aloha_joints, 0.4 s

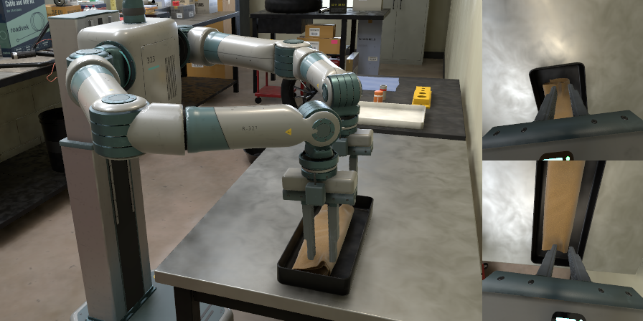R joints 89 50 -90 79 87 -86 -63, 704 -417 56, 7 1 -100, 100 3 7, 30. L joints 89 -13 -91 48 -94 87 -27, 695 -169 55, 7 0 -100, 100 3 7, 29. Torso joints 664. Base. Camera 884 -1241 584, -36 86 -37, 93 38 -2
[1.558, -0.227, -1.586, 0.834, -1.634, 1.520, -0.472, 0.23, 1.548, 0.876, -1.563, 1.374, 1.526, -1.493, -1.102, 0.23, 0.664, 0.000, 0.000, 0.000]

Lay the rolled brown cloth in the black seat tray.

[1.623, -0.177, -1.554, 0.948, -1.598, 1.577, -0.411, 0.23, 1.608, 0.910, -1.533, 1.413, 1.550, -1.575, -1.099, 0.23, 0.664, 0.000, 0.000, 0.000]
